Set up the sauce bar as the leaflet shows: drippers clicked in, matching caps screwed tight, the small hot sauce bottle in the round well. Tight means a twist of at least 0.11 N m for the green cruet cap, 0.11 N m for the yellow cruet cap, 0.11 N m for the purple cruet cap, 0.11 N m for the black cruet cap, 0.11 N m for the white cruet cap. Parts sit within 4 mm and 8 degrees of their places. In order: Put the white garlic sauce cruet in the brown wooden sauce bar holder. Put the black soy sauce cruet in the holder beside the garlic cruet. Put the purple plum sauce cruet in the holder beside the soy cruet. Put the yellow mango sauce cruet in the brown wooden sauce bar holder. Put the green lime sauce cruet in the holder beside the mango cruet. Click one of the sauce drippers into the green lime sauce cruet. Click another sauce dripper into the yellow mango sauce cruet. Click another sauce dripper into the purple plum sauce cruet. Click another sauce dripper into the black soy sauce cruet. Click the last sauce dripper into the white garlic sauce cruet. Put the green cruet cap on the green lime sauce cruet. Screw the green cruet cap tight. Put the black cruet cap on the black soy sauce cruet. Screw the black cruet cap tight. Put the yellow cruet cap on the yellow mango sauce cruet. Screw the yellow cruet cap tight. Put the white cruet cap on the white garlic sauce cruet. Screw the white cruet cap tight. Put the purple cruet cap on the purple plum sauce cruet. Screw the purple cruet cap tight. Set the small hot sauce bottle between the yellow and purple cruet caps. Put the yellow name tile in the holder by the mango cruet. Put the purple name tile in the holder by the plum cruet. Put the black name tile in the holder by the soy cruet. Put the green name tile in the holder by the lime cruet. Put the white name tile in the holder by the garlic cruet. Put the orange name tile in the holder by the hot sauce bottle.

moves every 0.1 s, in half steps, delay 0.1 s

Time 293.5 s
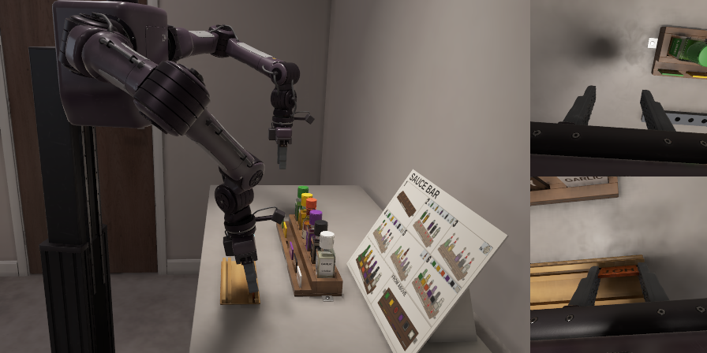C516 R497634489521598501508500400049e465522429 L516598619500600500508500400057e461501660

hold
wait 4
R495472506
R491446522
R486446548
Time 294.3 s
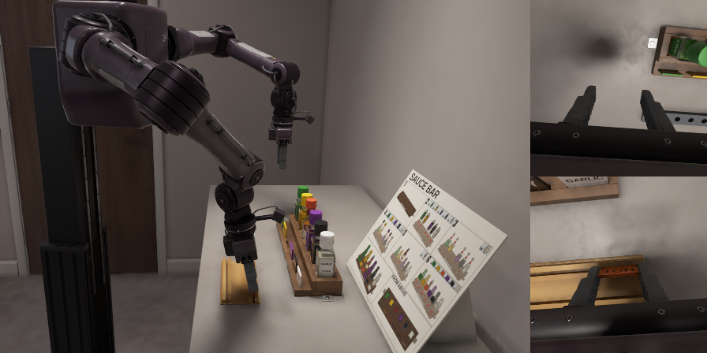C516 R497632490521598502508500400049e465521428 L516598619500600500508500400057e461501660

R483458576
R488472593
R494486600e560516582
R504494600e556516590
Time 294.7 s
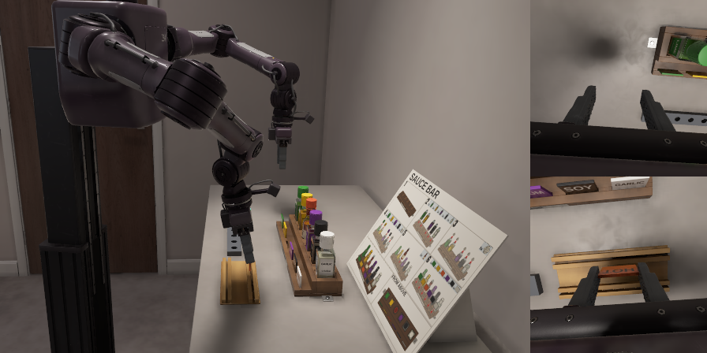C516 R495622508521598501508500400049e476523442 L516597619500600500508500400057e461501660

R514498597e546518593
R525500592e535518592
R535500589e528512589
R549498584
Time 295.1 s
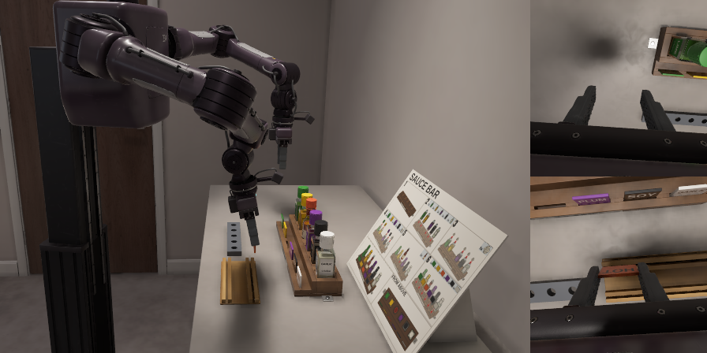C516 R499622530520598501508499400049e485526463 L516598619500600500508500400057e461501660

R557498577
R558500566
R557500555
R549502541
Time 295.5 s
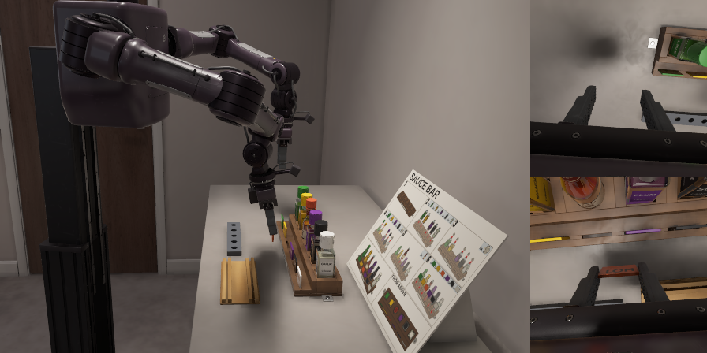C516 R510622545520598501508499400049e487527476 L516598619500600500508500400057e461501660

R536504528
R521512514
R509516506
R502512499
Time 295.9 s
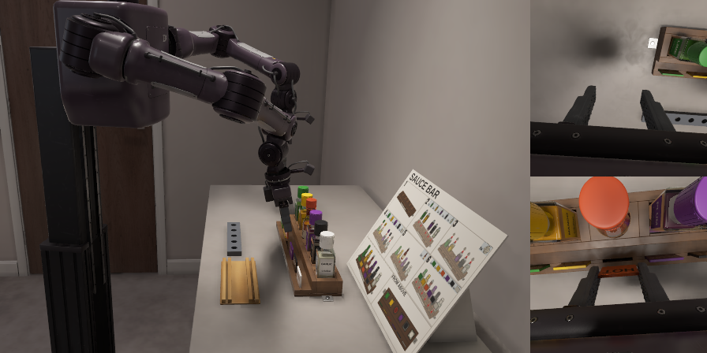C516 R519624552520598501508500400049e487527485 L516598619500600500508500400057e461501660

hold
hold
hold
R500510500
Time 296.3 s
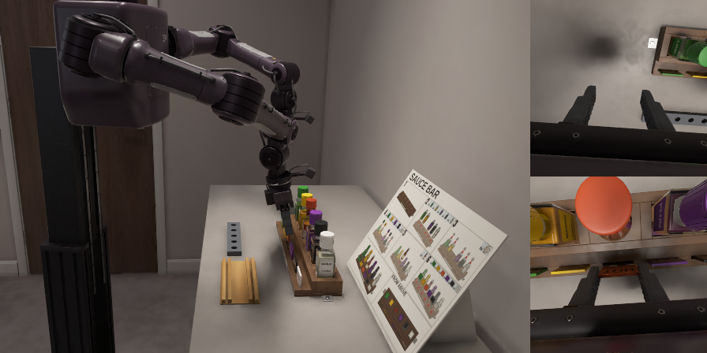C516 R520626552521598501508500400049e486528485 L516598619500600500507500400057e461501660

R500520500
R497522500
R497520500
R499520498
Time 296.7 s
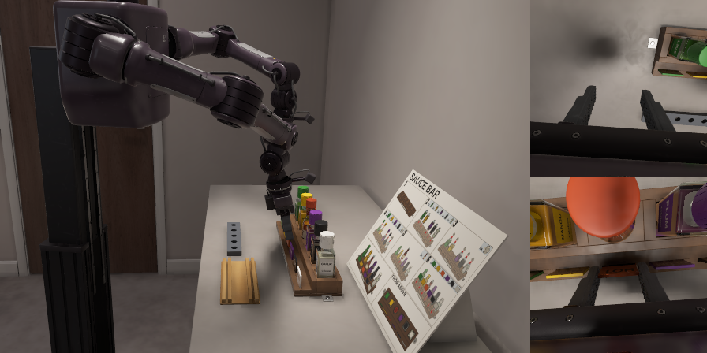C516 R520630553520598501508500400049e486530487 L516598619500600500508500400057e461501660

R498518497
R496510498
hold
hold
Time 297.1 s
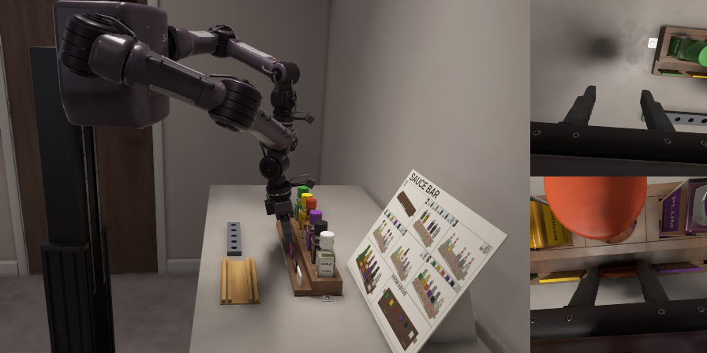C516 R520633553521598501508500400049e485532488 L516597619500600500508500400057e461501660

R498502497500500500510
R498500497500500500509
hold
hold
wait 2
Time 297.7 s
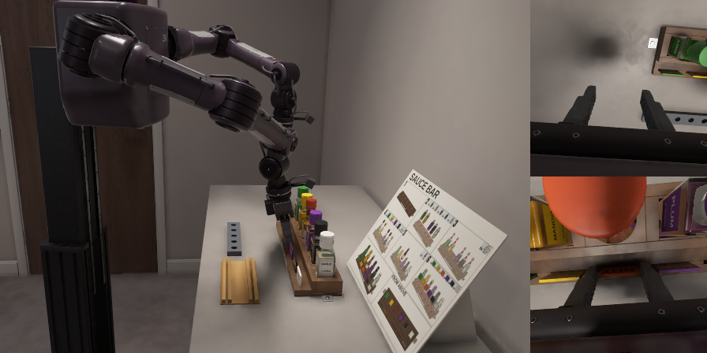C516 R520633552521598501508500400058e485532488 L516598619500600500508500400057e461501660

R497498500
hold
hold
hold
R498474497
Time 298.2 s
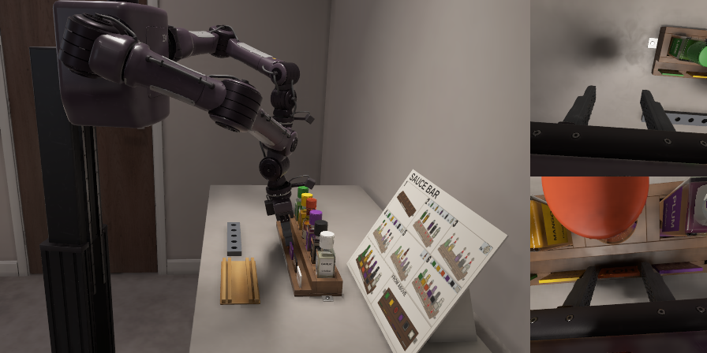C516 R520633553521598501508500400058e485532488 L516598619500600500508500400057e461501660

R495448496500500500522
R488428497
R478418497
R469418496
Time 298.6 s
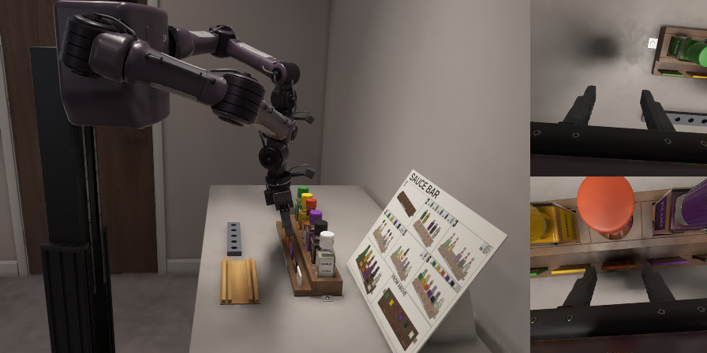C516 R519624552521598501508500400058e487527485 L516598619500600500508500400057e461501660

R468422494e511452489
R475442497e512446499
R485466497e508456504
R492484499e504476505
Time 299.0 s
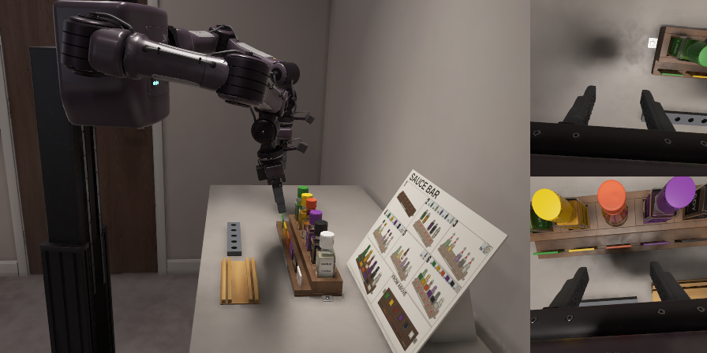C516 R513607552521598502508500400080e490515481 L516598619500600500508500400057e461501660

R496494498
hold
hold
hold
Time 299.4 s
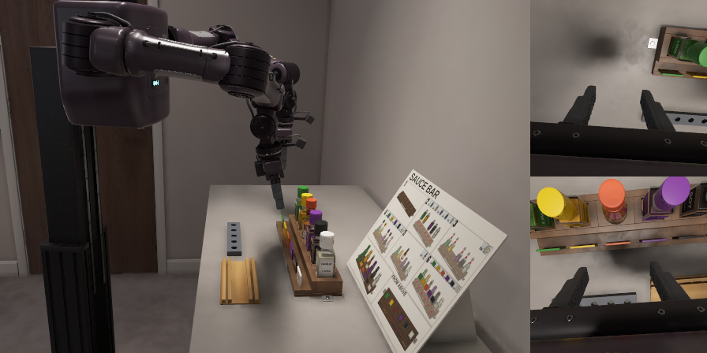C516 R513606552521598501508500400080e490514482 L516598619500600500508500400057e461501660

hold
hold
hold
hold
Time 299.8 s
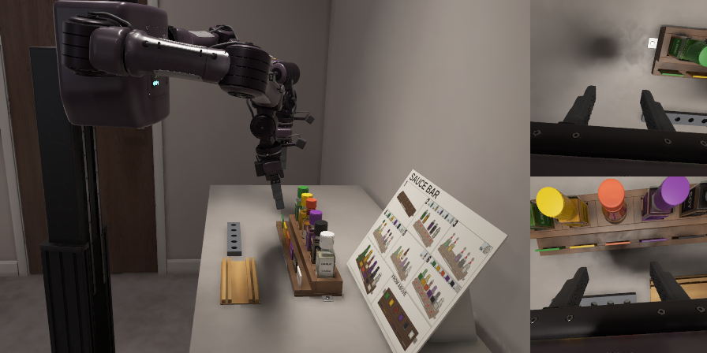C516 R512606552521598501508500400080e490514482 L516598619500600500507500400057e461501660

hold
hold
hold
hold
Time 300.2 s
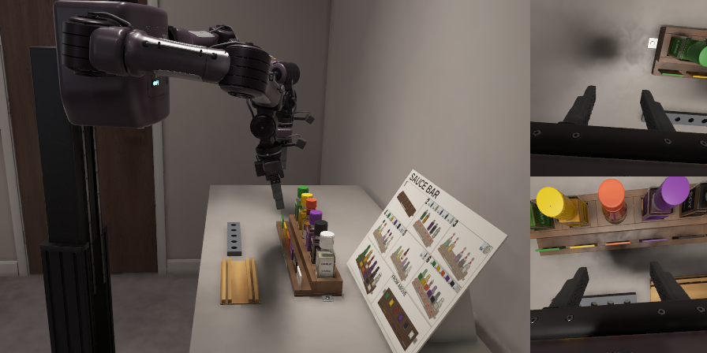C516 R512606552521598501508500400080e490514482 L516598619500600500508500400057e461501660

done
